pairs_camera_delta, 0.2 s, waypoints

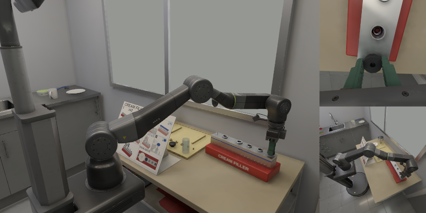R 518 206 1024, 2 95 32, 60 -27 76, 30. Base. Camera 665, -2 -95 -32

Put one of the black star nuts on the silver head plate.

position x=+1 y=+1 z=+0 rotation rx=+1.0 ry=+51.0 rz=+17.1 grip=-30 | base forward=+0 left=+0 turn_left=+0.0
